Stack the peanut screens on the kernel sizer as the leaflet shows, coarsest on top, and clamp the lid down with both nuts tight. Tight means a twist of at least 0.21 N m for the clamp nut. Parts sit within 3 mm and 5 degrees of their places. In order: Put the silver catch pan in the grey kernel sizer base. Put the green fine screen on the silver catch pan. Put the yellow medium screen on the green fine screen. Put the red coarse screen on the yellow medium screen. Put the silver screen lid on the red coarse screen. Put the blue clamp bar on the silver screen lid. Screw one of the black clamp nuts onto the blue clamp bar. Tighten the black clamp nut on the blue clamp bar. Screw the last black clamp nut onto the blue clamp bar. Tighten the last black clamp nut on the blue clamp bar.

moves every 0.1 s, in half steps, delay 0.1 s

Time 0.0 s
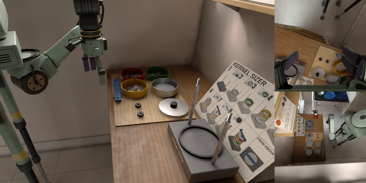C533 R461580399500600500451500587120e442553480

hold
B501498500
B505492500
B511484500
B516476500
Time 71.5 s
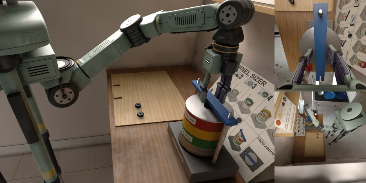C533 R558581372500600500599500516046e496547433

R487458504
R464450518
R436460534e461480548
R416478546e449488572
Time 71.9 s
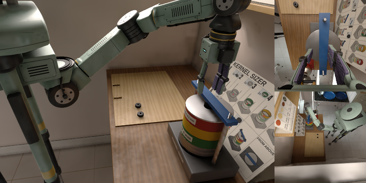C533 R551572376500600500599500516046e491542436

R408502553e442498585
R408520557e437506589
R417540562e439518588
R430560562e445530583
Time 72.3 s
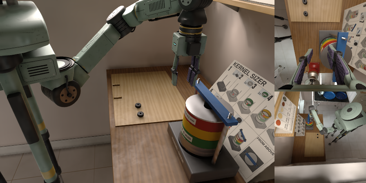C533 R532575388501600500599499516046e478543455

R444576559e451542576
R452586560e453548572
R456590560e452552566
R459588556e452552560
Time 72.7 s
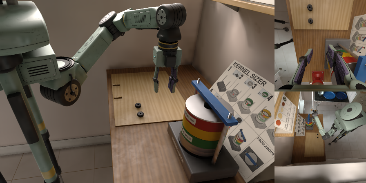C533 R521592400501600500599499516046e468552470

R459588556e450554556
R459586556
R459588556
R461586555
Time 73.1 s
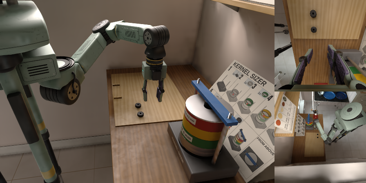C533 R513611412500600500599500516046e456564481

R461584555500502500500
R464574549e440556532
R470562539
R479542526
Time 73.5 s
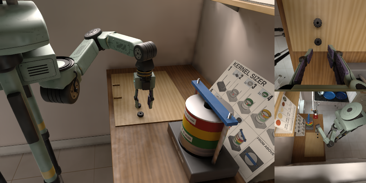C533 R505627422500600500599500515046e443575488

R487522515
R495508507
hold
hold
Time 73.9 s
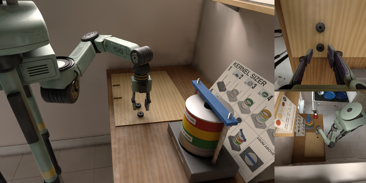C533 R503630424500600500599500515046e441577489

R500512500
R500526500
R500538500
R502542499
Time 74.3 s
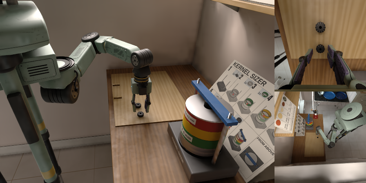C533 R503635424500600500599500515046e441579489

R502536499
R500524500
R500512500
hold
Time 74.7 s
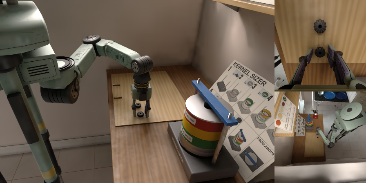C533 R504640424500600500599500515046e441581490

hold
R500500500500500500460
R500500500500500500460
R500500500500500500460
R500500500500500500460
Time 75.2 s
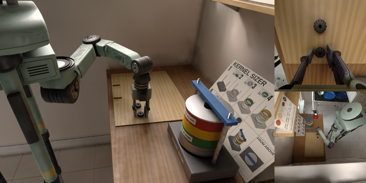C533 R504640424500600500599500515032e441581490

hold
hold
hold
hold
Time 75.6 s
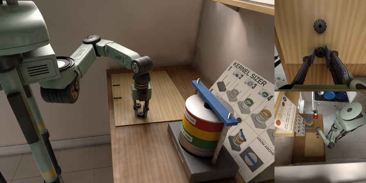C533 R504641424500600500599500515029e441581490

R500498500
R500482500
R500460500
R504434498e503476496
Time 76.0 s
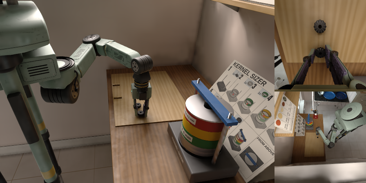C533 R504637424500600500599500515029e441579489

R509414496
R524404490501498502500
R538402483501496502500
R553404476
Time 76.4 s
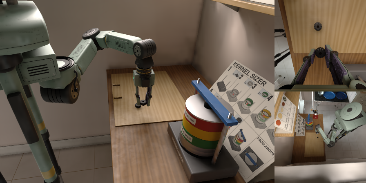C533 R508617422500600500599500516029e446569486

R561410474500496500500e561452465
R564412472
R563412473500496500500
R563410473500496500500
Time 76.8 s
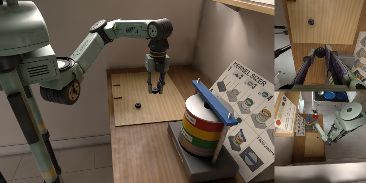C533 R521598417499600500598501519029e459558478

R563412473499496498500
R566410472501496497500e555456444
R564414468502496499500
R563424455500496500500
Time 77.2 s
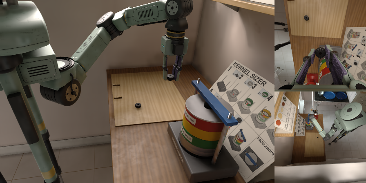C533 R535579411499600500598501522029e470548466

R562434440499494498500
R555456421501494497500
R547476405501494497500e558480420
R540490397501492497500e561494421
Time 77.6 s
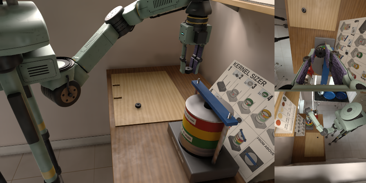C533 R546568395499600500597501526029e483542449

R539498394501492497500e559500417
R538504392499494498500e553504413
R537504390499494498500e549504406
R535504391499494498500e543506403
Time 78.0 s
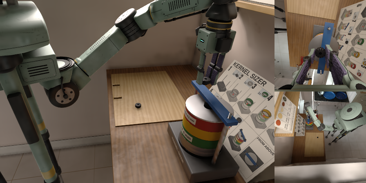C533 R554568372499600500595501530029e494542430

R534502394499492498500e537506399
R533504401
R529506414501494497500
R520516445
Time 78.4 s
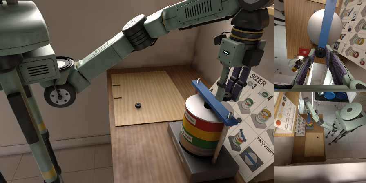C533 R560568352499600500594501534029e501544409

R511522472
R506520490
hold
R500502500
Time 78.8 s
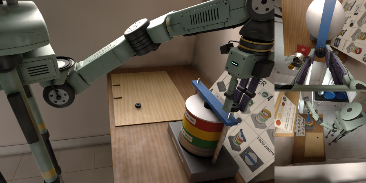C533 R562571348500600500594500535029e502545406

hold
hold
R500504500499500503500
R500508500
R500510500
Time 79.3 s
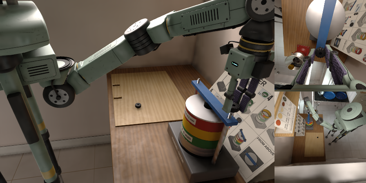C533 R562572348500600500594501535029e502546406

R498508501
R500506500
R500508500
R500510500
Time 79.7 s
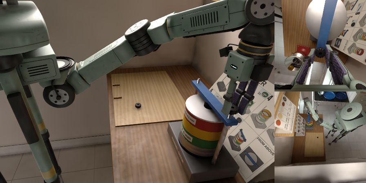C533 R562573348499600500594501535029e503546407

R500512500
R500510500
R500510500
R498508501
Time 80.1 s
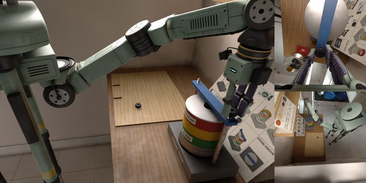C533 R562576348499600500594501535029e503547408

R498506501
R498504501
R500500500
hold
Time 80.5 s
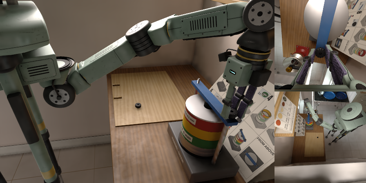C533 R562576348500600500594500535029e503547409

hold
R498500501
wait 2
R498500501500550500500
R498500501500598500500
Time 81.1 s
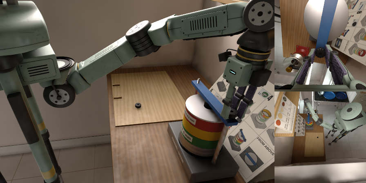C533 R562576348500600500597500523029e503547409

R498500501500620500500
R498500501500622500500
R498500501500622500500
R497500499500622500500
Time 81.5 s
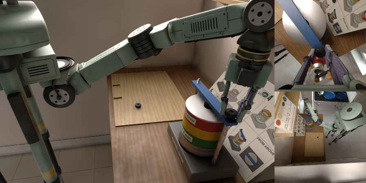C533 R562576348500600500580500440029e505550409

R497500499498626501500
R497500499498622501500
R497500499498622501500
R497500499498624501500
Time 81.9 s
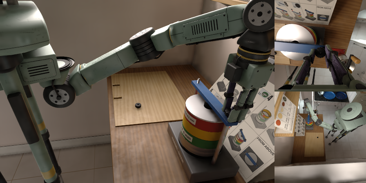C533 R562576348500600500504500400029e506553408

R496500500498624501500
R496500500499626503500
R496500500499624503500
R496500502498622501500
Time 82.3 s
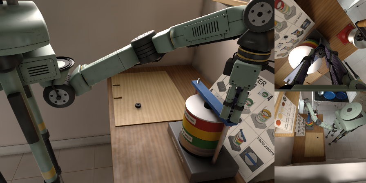C533 R562577348500600500425500434029e507555408

R496500502499626503500
R496500502501624502500e500498500
R496500502501622502500
R496500502501622502500
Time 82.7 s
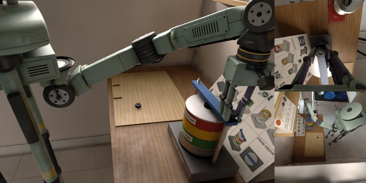C533 R562577348500600500402500518029e508555408

R496500502501624502500e497498499
R496500502501624502500
R496500502501622502500
R497500504501624502500e500498500
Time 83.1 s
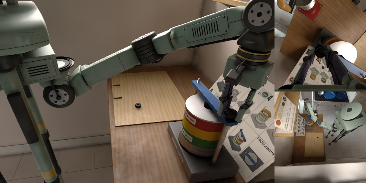C533 R562577348500600500452500588029e508556408

R499500503500624500500
R499500503500622500500
R499500503501624502500e499498498
R499500503501618502500
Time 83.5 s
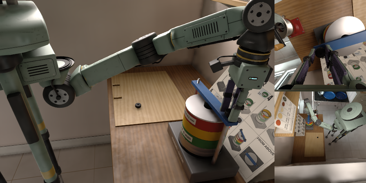C533 R562577348500600500539500592029e508555408

R499500503500574500500
R499500503500526500500
hold
hold
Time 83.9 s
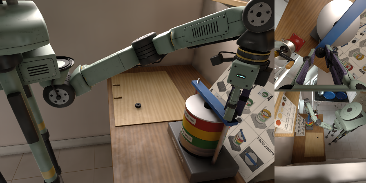C533 R562577348500600500567500574029e508556408

R498500501501498502510
R498500501501488502500
R500500500500446500500
R500498500500404500500
